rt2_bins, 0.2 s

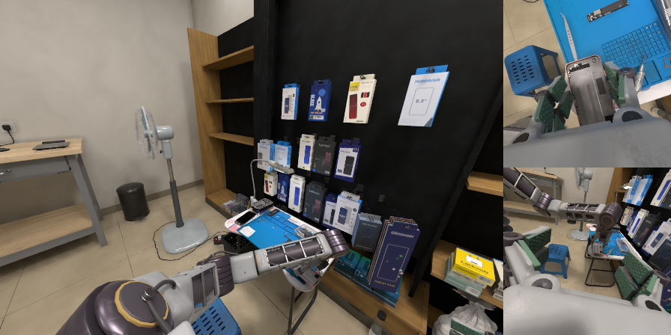R 495 -55 248, 6 98 -17, 99 -8 -13, 112. L 613 320 58, 6 49 -87, 99 -11 1, 66. Camera 89 68 690, 64 69 -33, 73 -68 0

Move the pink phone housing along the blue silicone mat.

0 128 128 128 128 128 128 0 127 127 121 128 128 128 123
